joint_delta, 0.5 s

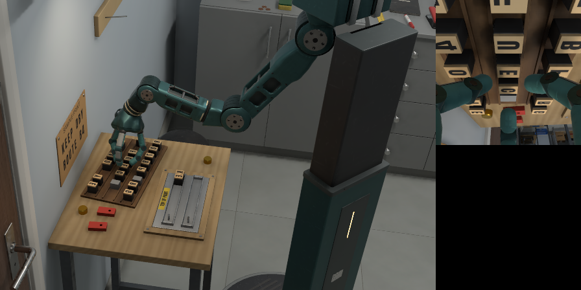R joints -45 27 81 -1 -74 -136, 397 408 64, -28 34 -90, -95 -19 22, 39, tips 0 -28 152, 24 14 152, -24 14 152. Torso joints 746. Base. Camera -946 1174 1239, 62 -53 -58, -61 -79 7

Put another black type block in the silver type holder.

R500494468500538501491t500505500i497498500m504498500 B500500500
